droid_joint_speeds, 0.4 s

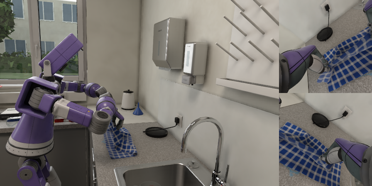R joints 79 23 -74 111 47 -100 79, 426 -1 1034, -20 1 -98, 98 -3 -20, 0, tips 32 48 122, 22 51 126, 5 40 120, -13 47 122. L joints 83 63 -79 124 54 -76 64, 425 204 1035, -14 -1 -99, -99 0 14, 0, tips 17 -39 125, 23 -52 126, 4 -50 126, -13 -47 122. Torso joints 522. Camera 220 -1231 1524, 28 94 -19, 96 -28 4

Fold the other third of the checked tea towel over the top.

[-0.17, 0.02, -0.06, -0.03, -0.05, 0.10, 0.00, 1.00, 0.000, 0.000, 0.000, 0.000, 0.000, 0.000, 0.000, 0.000, 0.000, 0.000, 0.000, 0.000, -0.16, -0.02, -0.07, -0.04, -0.07, 0.06, 0.02, 1.00, 0.000, 0.000, 0.000, 0.000, 0.000, 0.000, 0.000, 0.000, 0.000, 0.000, 0.000, 0.000, 0.000]
